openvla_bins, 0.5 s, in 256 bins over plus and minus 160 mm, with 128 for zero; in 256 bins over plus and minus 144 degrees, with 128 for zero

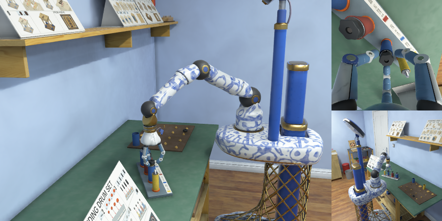R -66 235 1529, 3 96 28, 48 23 -85, 41, tips 0 -28 146, 25 14 146, -25 14 147. Base. Camera 772, -3 -96 -28

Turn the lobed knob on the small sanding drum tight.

128 128 129 127 83 115 47 128 133 129 123 126 129 133 125 128 128 128 128
